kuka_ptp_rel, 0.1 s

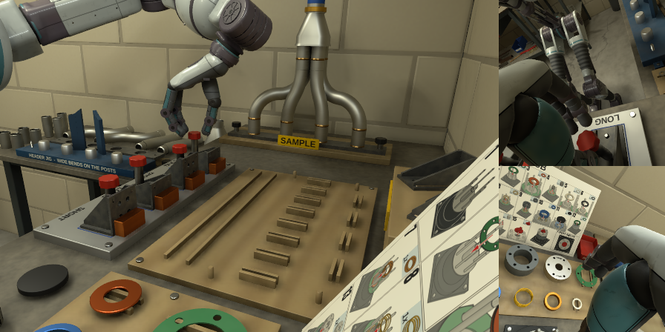R joints 137 57 -69 115 73 -106 68, 692 -276 322, 0 0 -100, 95 -32 0, 119, tips 21 -14 152, 30 130 154, 6 130 155. L joints -19 127 44 96 140 -97 -128, 622 358 104, 0 0 -100, 92 39 0, 32, tips 22 -31 153, 34 -83 154, 9 -84 155. Torso joints 322. Base. Camera 1091 -311 295, -41 85 -33, 90 44 2

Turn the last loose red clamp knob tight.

L: PTP_REL {A1 1.89, A2 -2.29, A3 -1.57, A4 1.18, A5 1.39, A6 5.20, A7 8.27}
L: GRIP(37.6)
